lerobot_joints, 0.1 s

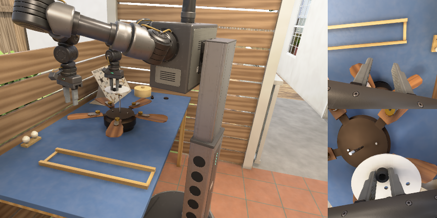R joints 96 7 -112 88 -69 7 67, 532 -74 994, 0 0 -100, 97 24 0, 25. L joints 117 52 -125 126 -70 6 -114, 424 350 1065, 0 0 -100, 100 -8 0, 42. Torso joints 841. Base. Camera -341 984 1436, 40 -83 -39, -89 -46 6
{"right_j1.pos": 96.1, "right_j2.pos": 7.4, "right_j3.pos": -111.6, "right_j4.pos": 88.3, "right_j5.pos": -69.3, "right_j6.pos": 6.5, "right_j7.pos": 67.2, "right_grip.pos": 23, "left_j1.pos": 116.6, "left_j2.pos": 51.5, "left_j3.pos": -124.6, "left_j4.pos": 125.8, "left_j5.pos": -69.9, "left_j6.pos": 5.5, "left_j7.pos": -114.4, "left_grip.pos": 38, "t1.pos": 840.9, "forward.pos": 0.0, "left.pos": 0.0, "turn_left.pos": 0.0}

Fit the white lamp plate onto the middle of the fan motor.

{"right_j1.pos": 96.1, "right_j2.pos": 7.1, "right_j3.pos": -111.3, "right_j4.pos": 89.0, "right_j5.pos": -69.5, "right_j6.pos": 6.2, "right_j7.pos": 68.0, "right_grip.pos": 13, "left_j1.pos": 116.6, "left_j2.pos": 51.5, "left_j3.pos": -124.5, "left_j4.pos": 125.8, "left_j5.pos": -70.0, "left_j6.pos": 5.5, "left_j7.pos": -114.4, "left_grip.pos": 38, "t1.pos": 840.8, "forward.pos": -0.2, "left.pos": 0.0, "turn_left.pos": 0.0}
